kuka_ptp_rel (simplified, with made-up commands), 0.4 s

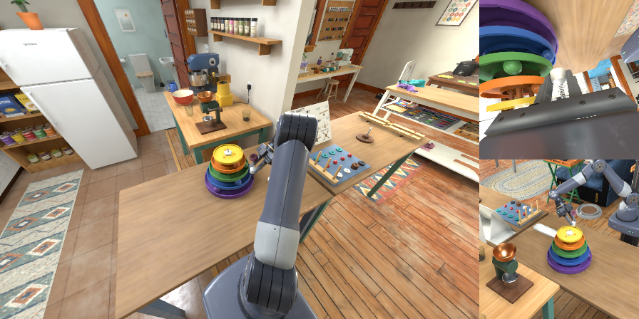R joints 45 51 67 34 95 -137, 463 -225 185, 6 72 -69, -100 9 0, 29. Torso joints 516. Base. Head -30 42. Camera 14 111 749, 65 -37 -67, -49 -87 0

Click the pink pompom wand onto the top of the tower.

PTP_REL {A1 -6.30, A2 -1.01, A3 -10.76, A4 5.39, A5 3.96, A6 14.51}
GRIP(0.0)
